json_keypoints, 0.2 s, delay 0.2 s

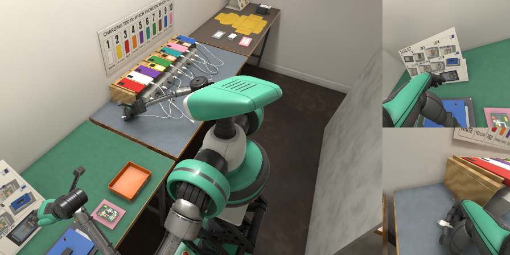R 702 -206 -5, 33 28 -90, 65 -76 1, 1, tips 18 34 105, 19 58 107, 6 43 72, -10 40 63, -21 39 57. L 435 428 203, 7 -16 -98, -91 -42 0, 96, tips 15 12 123, 21 -106 124, 4 -106 125, -13 -107 122, -28 -104 102. Base. Camera -68 575 1014, 27 -64 -72, -89 -45 6
{"right": {"points": [662.1, -239.2, 103.7, 694.7, -197.7, -4.6, 708.7, -213.9, -4.5], "thumb": [18.2, 34.2, 105.3], "index": [18.8, 58.2, 107.2], "middle": [6.0, 43.2, 71.6], "ring": [-9.8, 40.0, 63.3], "little": [-21.1, 39.3, 56.6]}, "left": {"points": [426.3, 447.8, 321.2, 382.6, 403.9, 203.2, 487.7, 453.1, 203.0], "thumb": [15.1, 12.0, 123.1], "index": [21.1, -105.7, 124.2], "middle": [4.0, -106.2, 125.3], "ring": [-12.5, -106.9, 121.5], "little": [-28.1, -104.4, 102.2]}, "base": [0.0, 0.0, 0.000]}

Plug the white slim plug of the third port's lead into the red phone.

{"right": {"points": [645.6, -239.7, 135.8, 679.7, -199.9, 27.3, 692.4, -215.8, 27.4], "thumb": [18.9, 45.0, 100.8], "index": [20.6, 47.2, 101.9], "middle": [6.0, 43.2, 66.6], "ring": [-9.7, 40.0, 58.5], "little": [-20.8, 39.9, 53.4]}, "left": {"points": [427.1, 447.5, 321.0, 383.3, 403.6, 203.0, 488.4, 452.7, 202.7]}}
